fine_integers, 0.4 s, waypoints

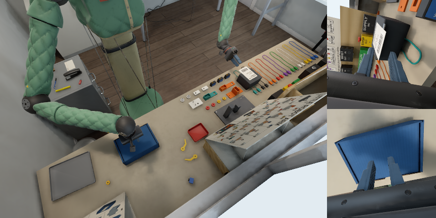R 695 -240 162, 0 -1 -100, -2 -100 1, 26. L 519 704 87, 97 0 -22, -22 0 -97, 30. Base. Camera 1050 -217 1033, -45 22 -87, 50 86 -4
69543,-23964,16209,31356,-343,-4,2576,51938,70421,8681,-13762,13712,-10970,2968,0,0,0

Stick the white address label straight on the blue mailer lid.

69547,-23952,16198,31355,-341,-5,2576,56732,70533,7848,-13763,13711,-10976,2968,3,-4,0
